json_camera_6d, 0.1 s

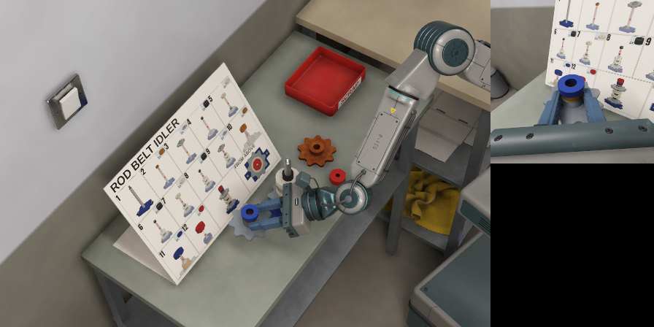R 22 117 1775, -91 21 35, 4 -80 59, 33. Camera 1621, -6 -60 -80
{"arm": {"position": [0.022, 0.117, 1.775], "rotation": [-0.409, -0.554, -0.725, 0.039, -0.804, 0.593], "gripper": 0.033}}

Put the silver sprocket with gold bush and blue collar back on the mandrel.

{"arm": {"position": [0.042, 0.066, 1.760], "rotation": [-0.406, -0.571, -0.714, 0.092, -0.803, 0.590], "gripper": 0.022}}
